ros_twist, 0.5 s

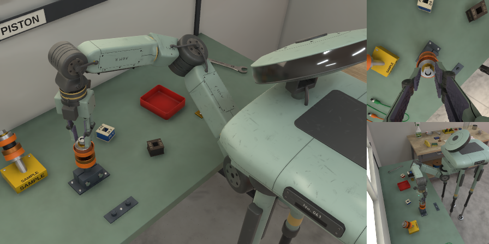R 585 285 184, 0 0 -100, -82 -57 0, 29. Base. Camera -133 660 978, 50 -53 -69, -70 -71 4

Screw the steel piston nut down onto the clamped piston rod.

twist: {linear: {x: -0.001, y: -0.001, z: 0.001}, angular: {x: 0.00, y: 0.00, z: 2.02}}
gripper: {position: 0.029}
cmd_vel: {linear: {x: 0.000, y: 0.000}, angular: {z: 0.000}}
